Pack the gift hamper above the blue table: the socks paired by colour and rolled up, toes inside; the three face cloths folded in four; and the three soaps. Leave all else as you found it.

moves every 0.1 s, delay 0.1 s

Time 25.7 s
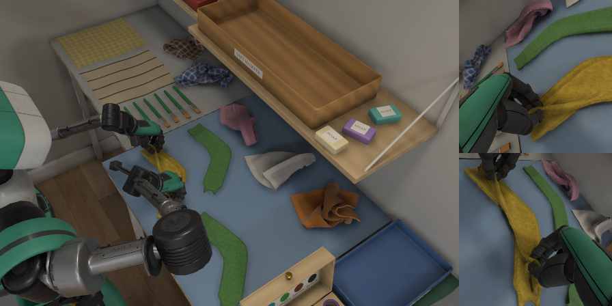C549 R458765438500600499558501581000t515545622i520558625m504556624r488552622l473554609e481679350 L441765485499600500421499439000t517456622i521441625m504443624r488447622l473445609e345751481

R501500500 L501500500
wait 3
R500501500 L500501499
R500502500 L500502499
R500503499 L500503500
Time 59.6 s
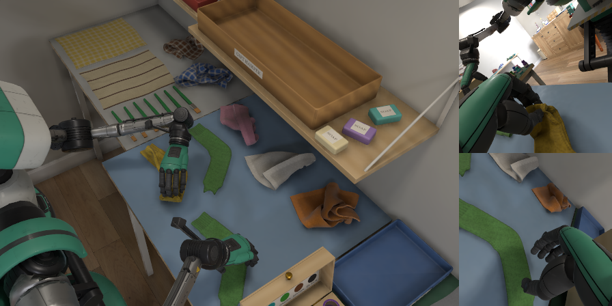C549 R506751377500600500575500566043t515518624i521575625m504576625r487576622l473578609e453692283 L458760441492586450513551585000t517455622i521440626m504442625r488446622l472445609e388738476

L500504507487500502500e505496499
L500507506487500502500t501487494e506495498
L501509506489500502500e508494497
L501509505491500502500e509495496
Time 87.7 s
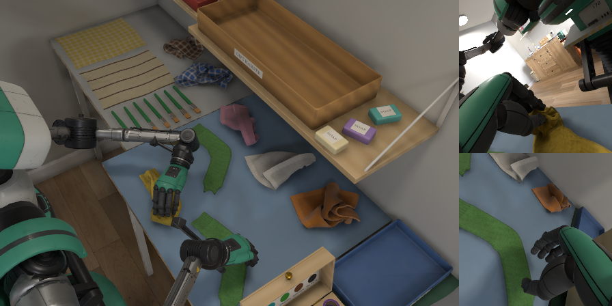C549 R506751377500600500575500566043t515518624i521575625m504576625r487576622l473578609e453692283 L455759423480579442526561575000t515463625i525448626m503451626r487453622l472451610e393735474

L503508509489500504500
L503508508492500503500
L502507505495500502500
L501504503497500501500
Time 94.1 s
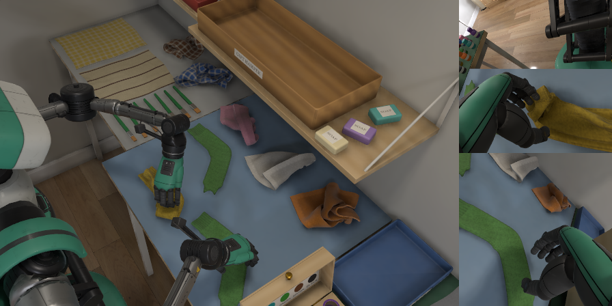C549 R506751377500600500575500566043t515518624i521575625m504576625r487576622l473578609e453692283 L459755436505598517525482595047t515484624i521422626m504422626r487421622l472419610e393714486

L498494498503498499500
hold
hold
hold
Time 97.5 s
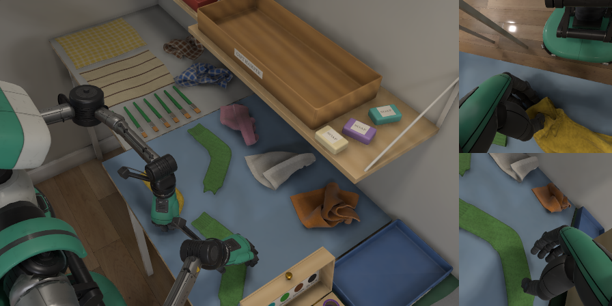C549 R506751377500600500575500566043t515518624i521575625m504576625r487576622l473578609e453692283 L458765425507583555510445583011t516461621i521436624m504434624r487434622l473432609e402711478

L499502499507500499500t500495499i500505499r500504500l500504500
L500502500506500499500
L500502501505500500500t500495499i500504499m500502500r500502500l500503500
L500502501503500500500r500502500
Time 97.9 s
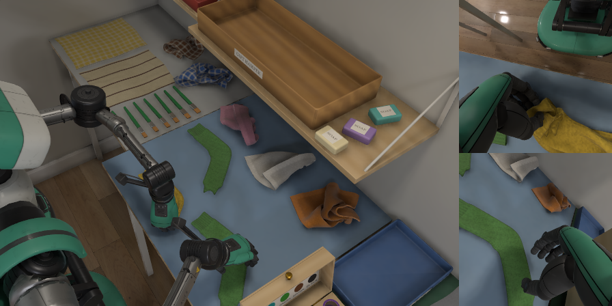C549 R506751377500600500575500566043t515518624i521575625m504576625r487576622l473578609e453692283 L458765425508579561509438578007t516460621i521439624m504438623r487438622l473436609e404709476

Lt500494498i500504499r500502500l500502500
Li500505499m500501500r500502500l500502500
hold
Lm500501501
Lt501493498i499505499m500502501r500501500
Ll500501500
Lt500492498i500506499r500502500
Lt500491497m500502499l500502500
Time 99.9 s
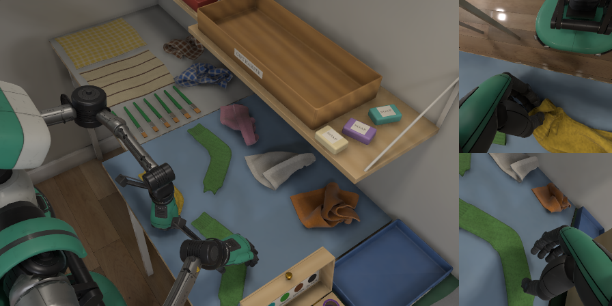C549 R506751377500600500575500566043t515518624i521575625m504576625r487576622l473578609e453692283 L458765425507578562509437577004t516460623i521441625m504442625r487445622l472444609e404709476

L500491503488497502500
L500490504486497502500
L500490504485496501500
L500491504484496501500
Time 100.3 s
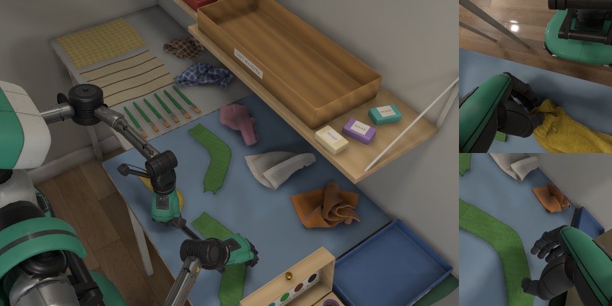C549 R506751377500600500575500566043t515518624i521575625m504576625r487576622l473578609e453692283 L458762426503588547507452588004t516460623i521441625m504442625r487446622l472444609e399712481

L500492505484496500500
L499493506485495500500e484506514
L499493506485495500500m500504499
L499494506485495500500t501489496
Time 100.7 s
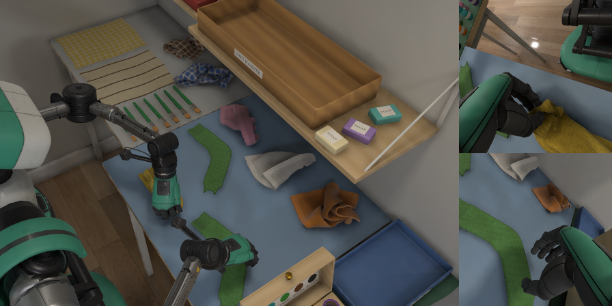C549 R506751377500600500575500566043t515518624i521575625m504576625r487576622l473578609e453692283 L457759428501596527501473596003t516459623i521440625m504442625r487446622l472444609e392715487

L499495506485494500500l500501500
L499496506485494500500r500501500
L499497506485495500500t501489496
L499498507485495500500
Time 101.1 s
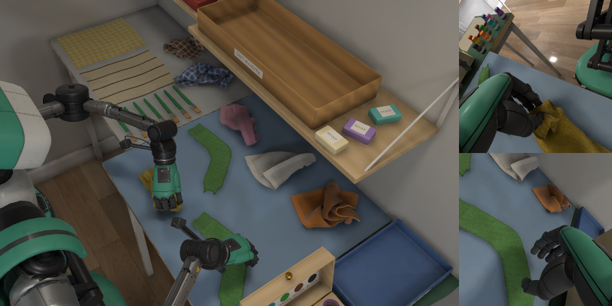C549 R506751377500600500575500566043t515518624i521575625m504576625r487576622l473578609e453692283 L457757429500600507494493600003t516459622i521440625m504442625r487446622l472444609e387719490

L499499508486494499500t501489496m500505498
L498500508486493498500
L497501508486493497500
L497501508486493497500
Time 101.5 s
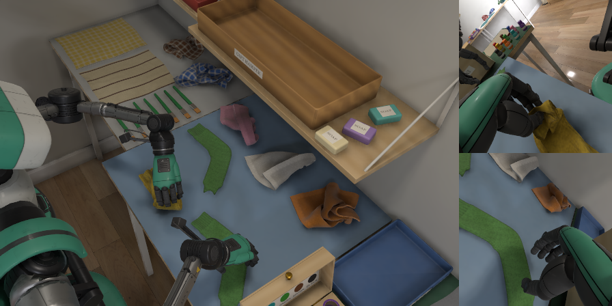C549 R506751377500600500575500566043t515518624i521575625m504576625r487576622l473578609e453692283 L456757432503599484484516597003t516459622i521440625m504442625r487447622l472445609e376726493

L498501508486493497500
L498502508486493497500
L498502509486493497500
L497502509486493497500
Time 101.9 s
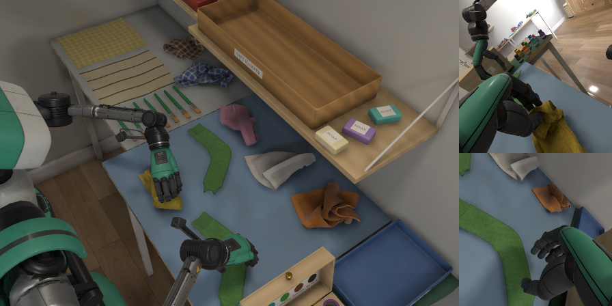C549 R506751377500600500575500566043t515518624i521575625m504576625r487576622l473578609e453692283 L456757435511593465476537590002t515458622i521440625m504442625r487447622l472445609e367732494

L497503508487493496500e479510500
L497504508487492496500
L497504508487492495500
L497506508487492495500
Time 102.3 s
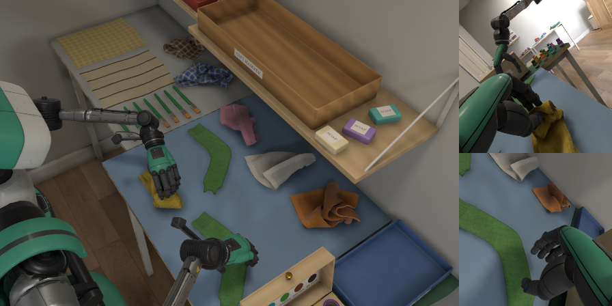C549 R506751377500600500575500566043t515518624i521575625m504576625r487576622l473578609e453692283 L455758437519585451470552580002t515458622i521440625m504442625r487447622l472445609e360735493

L498508507487492494500
L498509507488493495500
L498507506491495496500
L498504504494496497500
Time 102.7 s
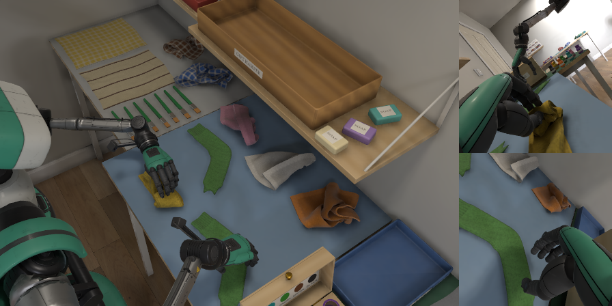C549 R506751377500600500575500566043t515518624i521575625m504576625r487576622l473578609e453692283 L454761441533572438467570563002t515458622i521440625m504442625r487447622l472445609e350743489

L499502501
L500501500
hold
hold
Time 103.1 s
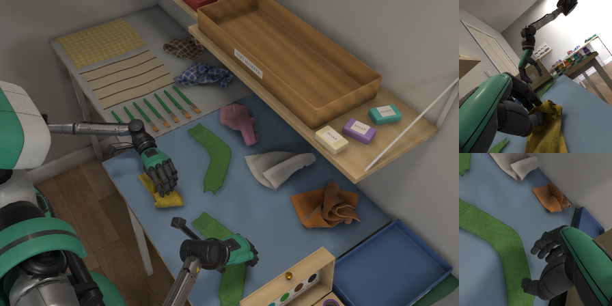C549 R506751377500600500575500566043t515518624i521575625m504576625r487576622l473578609e453692283 L454762441536569437466573560002t515458622i521440625m504442625r487447622l472445609e349744488

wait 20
L499501502t502491497m501504498
L498502503501500501500t501498499i500505499m501502499r500497500l500497500
L499501502506500504500t500506502i500501500m500498500r500493500l500493500
L500499500510500506500t500509502i500498500m500497500r500492500l500493500
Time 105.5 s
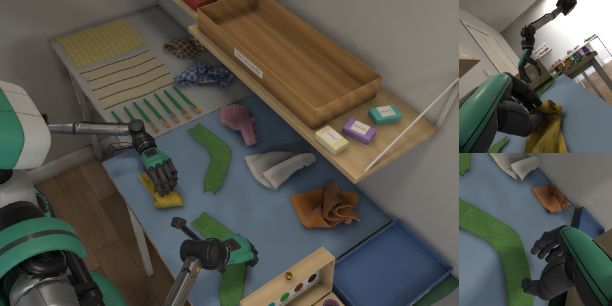C549 R506751377500600500575500566043t515518624i521575625m504576625r487576622l473578609e453692283 L454763442535570438465571561003t515459623i521441625m504441626r487445622l472443609e349742489

L500497500513500507500t500511502i499495500m500495500r500493500l500493500
L499498500514500508500t500507501i500497500m500498500r500497500l500497500e507480514
L499498500515500508500t500506500i500496500m500496500r500495500l500495500
L499499501515501508500t500501500i500499500m500498500r500498500l500498500
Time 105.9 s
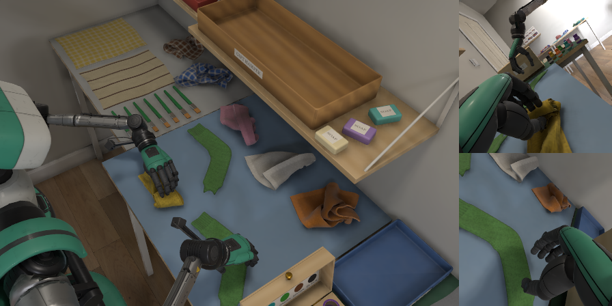C549 R506751377500600500575500566043t515518624i521575625m504576625r487576622l473578609e453692283 L453762442526584452458554573018t515470625i521437625m504437626r487437622l472435609e352735495

L499498501515501507500t500504500i500495500m500495500r500495500l500495500
L500498501514500507500t500502500i500498500m500498500r500498500l500498500
L500498502514499507500t500506500i500494500m500495500r500494500l500494500
L499498501513500507500t500502500i500499500m500499500r500498500l500498500
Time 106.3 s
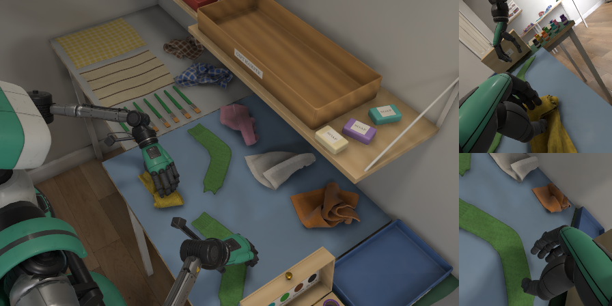C549 R506751377500600500575500566043t515518624i521575625m504576625r487576622l473578609e453692283 L453762443517593469454536582025t515473625i521433625m504433626r487433622l472431609e355730497

L499498501512500507500t500506500i500495500m500494500r500495500l500494500
L499498501511500506500t500502500i500499500m500498500r500499500l500498500
L499498501510500505500t500505500i500494500m500495500r500495500l500495500
L499497500508500504500t500501500i500498500m500499500r500498500l500499500e511489502
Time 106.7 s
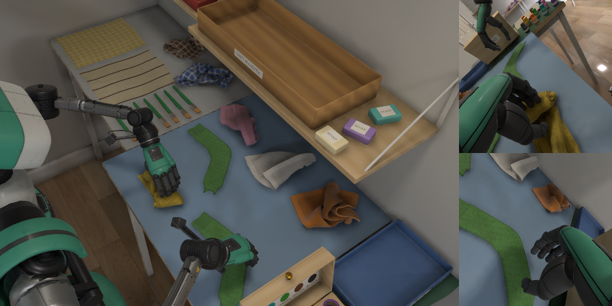C549 R506751377500600500575500566043t515518624i521575625m504576625r487576622l473578609e453692283 L452762445508599486452516586035t515478625i521429625m504428626r487428622l472426609e360725498

L500495500506500504500t500504500i500496500m500496500r500496500l500496500
L500493501506500503500t500502500i500499500m500498500r500499500l500498500
L500490500507500503500t500504500i500497500m500497500r500497500l500497500
L500488499508500504500t500502500
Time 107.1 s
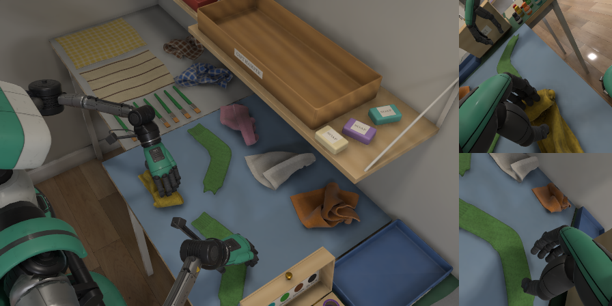C549 R506751377500600500575500566043t515518624i521575625m504576625r487576622l473578609e453692283 L452760445501600498451503587042t515481625i521425625m504424626r487424622l472422609e366720499

L501487498509500505500t500503500i500498500m500498500r500497500l500498500
L502487497510500506500i500498500
L503486495510500506500m500498500r500498500l500498500
L503487495509500505500t500501500i500498500
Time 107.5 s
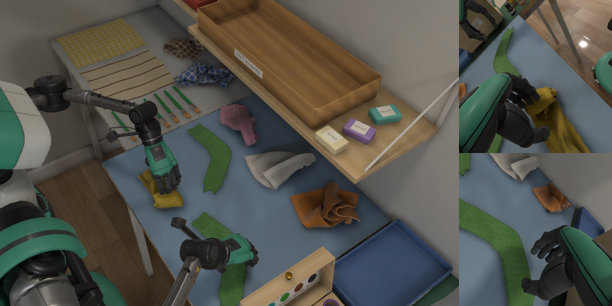C549 R506751377500600500575500566043t515518624i521575625m504576625r487576622l473578609e453692283 L452755445495599509451489587047t515484625i521422625m504422626r487422622l472420609e371717499

L503490495507500504500
L502493496506501503500
L501496497
L500498499501500500500
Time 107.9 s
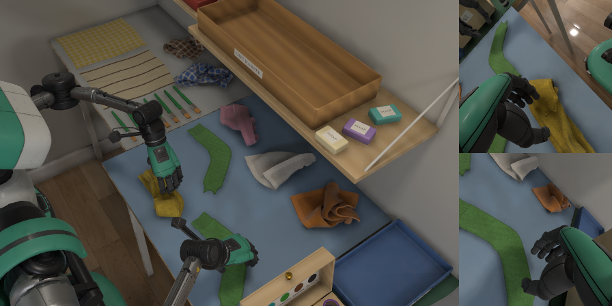C549 R506751377500600500575500566043t515518624i521575625m504576625r487576622l473578609e453692283 L453751443488597520453477585049t514485625i521421625m504421626r487421622l472419609e379713496

hold
hold
hold
L502501493499503500500t501501500m500499500r500499500l500499500
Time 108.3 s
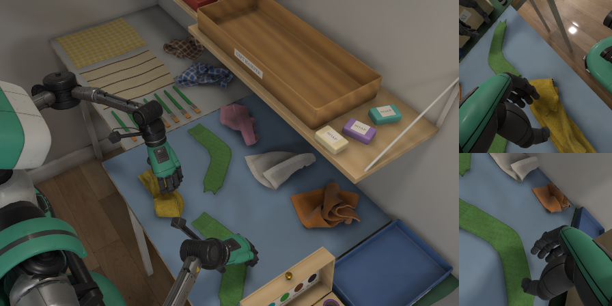C549 R506751377500600500575500566043t515518624i521575625m504576625r487576622l473578609e453692283 L453750443488597521453476585049t514485625i521421625m504421626r487421622l472419609e379712496

L503502486498507500500t501503500i500498500m500498500r500498500l500498500
L505503480497511499500
L506505476497513499500t500502500i500498500m500498500r501498500l500498500
L506507476496514499500t500502500i500498500r501498500l500498500
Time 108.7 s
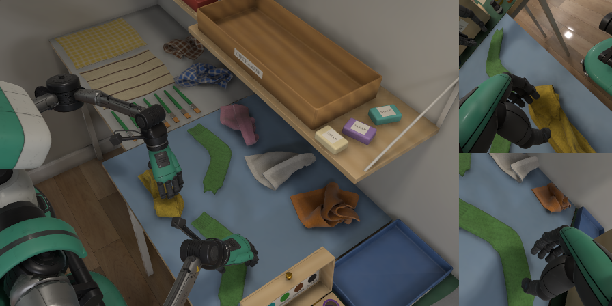C549 R506751377500600500575500566043t515518624i521575625m504576625r487576622l473578609e453692283 L455751437491598519463479590053t515487625i521419625m504419626r487419622l472417609e384714493

L504507479496515499500t500502500i500498500m500498500r500497500l501498500
L503508486496515498500t500502500i500498500m500498500l501498500e508504493
L502508491496514498500
L501510496498509499500
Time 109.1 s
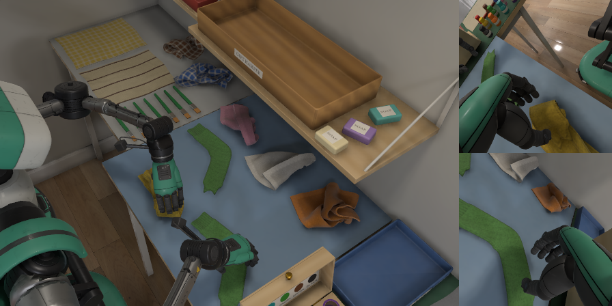C549 R506751377500600500575500566043t515518624i521575625m504576625r487576622l473578609e453692283 L457754429496599516480484597057t515489625i521417625m504417626r487416622l473414609e388716490

L500512499
L499513501
L499514501
L500513501
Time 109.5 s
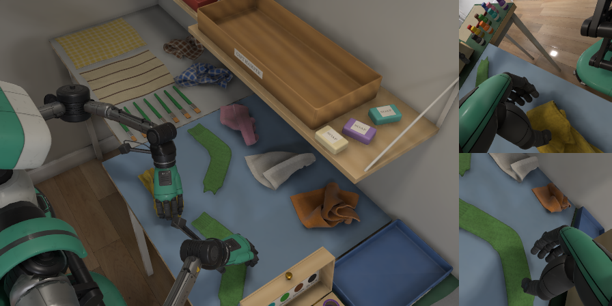C549 R506751377500600500575500566043t515518624i521575625m504576625r487576622l473578609e453692283 L457760428498599514488486598058t515490625i521416625m504416626r487416622l473414609e388719489

L500511501
L499509502498500500500
L499508502497500500500
L500505501
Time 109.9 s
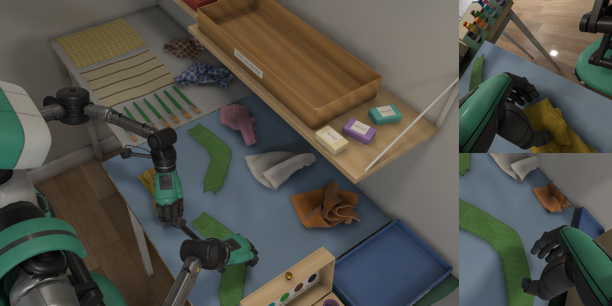C549 R506751377500600500575500566043t515518624i521575625m504576625r487576622l473578609e453692283 L457765429498599513488487598058t515490625i521416625m504416626r487416622l473414609e387721489

L500503500499500499500
L500501500
hold
hold
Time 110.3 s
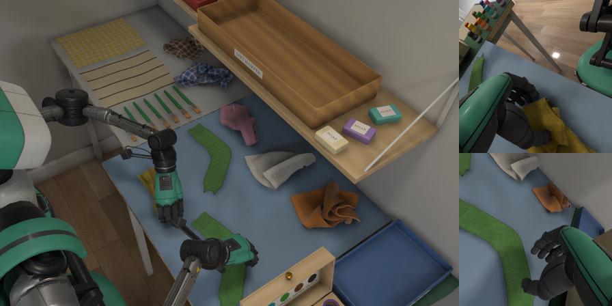C549 R506751377500600500575500566043t515518624i521575625m504576625r487576622l473578609e453692283 L457766429499599511488489599058t515490625i521416625m504416626r487416622l473414609e386722489

hold
Lt500498500i500501500m500501500r500505500l500505500
L500500499501500501500t500493500i500504500m500502500r500506500l500507500
L500500498t500488499i500506500m500504499
L500500498502500500500t501482497i499510499m500506499r500504500l500503500
L500500498502500500500t501484497i499510499m500507499r500505500l500504500
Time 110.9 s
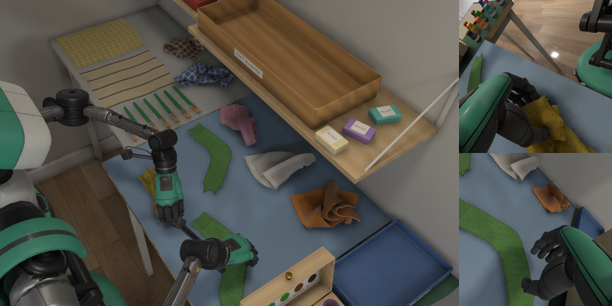C549 R506751377500600500575500566043t515518624i521575625m504576625r487576622l473578609e453692283 L457766429498599513488487598041t515478624i521423625m504421625r487422622l473421609e387722488

L500499497502500500500t501487498i500509499m500507500r500506500l500506500
L500499497503500500500t500491498i500507499m500507499r500507500l500506500
L500499498504500500500t500494499i500506499m500506499r500506500l500506500
L500500498504500501500t500496499i500505499m500505499r500506500l500506500
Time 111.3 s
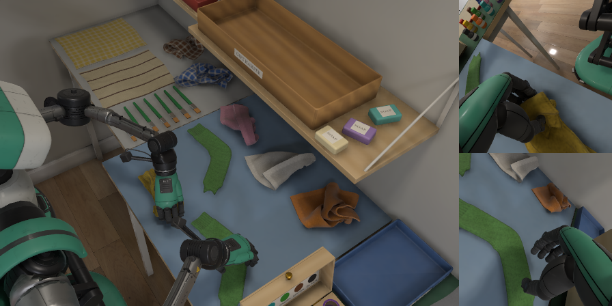C549 R506751377500600500575500566043t515518624i521575625m504576625r487576622l473578609e453692283 L457766428498599516488484598020t516465621i521433624m504429624r487429622l473427609e388721488

L500500498504500501500t500497500i500504500m500504500r500505500
L500500497504500500500t500496499i500504500m500504500l500504500
L500499497504500500500t500496499m500504500r500503500
L500499497506500501500t500495499i500504499m500504500r500503500l500503500
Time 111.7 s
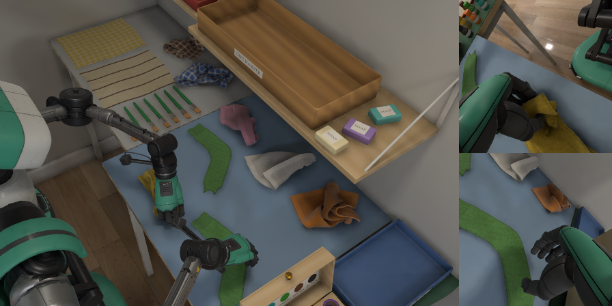C549 R506751377500600500575500566043t515518624i521575625m504576625r487576622l473578609e453692283 L457766427497597522488478597012t516462621i521437624m504434624r487435622l473433609e390720487

L501499498507500501500t500497500r500503500l500503500
Lt500499500i500502500r500503500l500503500
L500500499t500501501i500501501l500503500
Lt499503502i500500501m500500501r500502499
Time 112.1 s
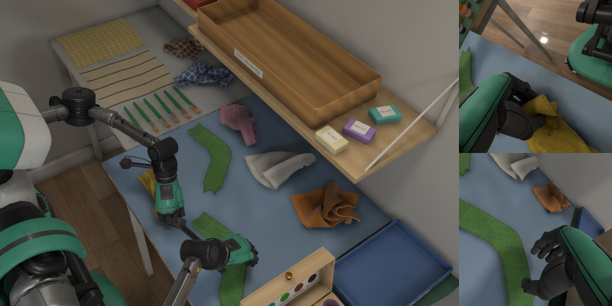C549 R506751377500600500575500566043t515518624i521575625m504576625r487576622l473578609e453692283 L458766427496596529488471595011t516463622i521438625m504437624r487439622l473438609e393718485

Lt499504502
Lm500501501r500502500l500502500
Lr500502500l500502500
Lr500502500l500502500
Lm500501500r500502500
Lt500501500
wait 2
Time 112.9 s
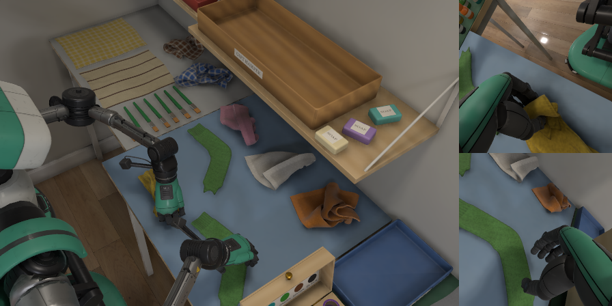C549 R506751377500600500575500566043t515518624i521575625m504576625r487576622l473578609e453692283 L458766426496596529488471595014t515467624i521438625m504438625r487443622l473440609e393718485

hold
L500500499507500500500t500498500i500501500
L500500498514500501500t500494499i500503500m500502500
L500499497514500501500t501490497i500505499m500503499
L500500498511500501500t501489497i500506499m500504499r500501500l500501500
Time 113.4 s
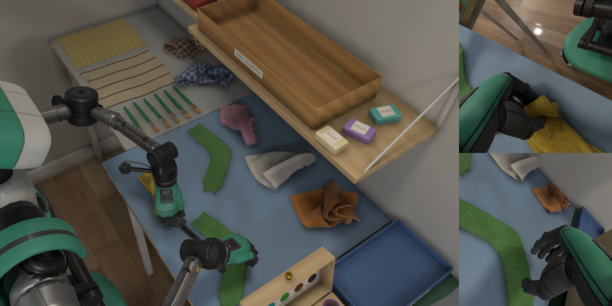C549 R506751377500600500575500566043t515518624i521575625m504576625r487576622l473578609e453692283 L458766426495591542489458590009t515463623i521440625m504439625r487443622l473440609e397715482

Lr500502500l500502500
Li500505499
Lt501492497i500506498m500503499r500502500l500502500
L500499500500500500500t501491497
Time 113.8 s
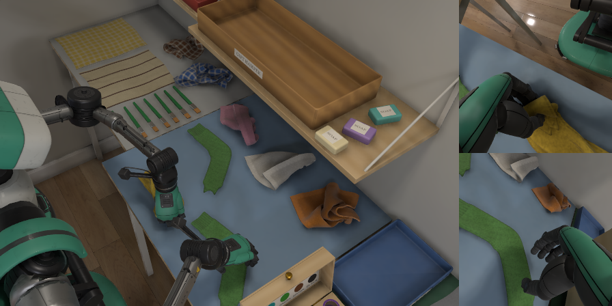C549 R506751377500600500575500566043t515518624i521575625m504576625r487576622l473578609e453692283 L458765426494588547489453588006t516462623i521441625m504441625r487445622l472443609e399714481

hold
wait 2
L499496501497499500500
L499493501494499499500m500503499e493498507
L499490502489499499500e489500511
